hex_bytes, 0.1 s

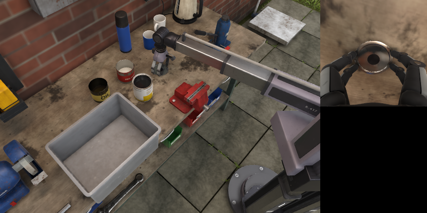R 8 1095 1009, -1 100 0, -48 0 -88, 79, tips 19 -47 146, 18 48 146, -18 49 146, -18 -48 146. Camera 1110, 0 83 56, 100 -1 0

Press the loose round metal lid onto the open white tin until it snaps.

7F07F17B080080080080D800800800800800800800800800800800800
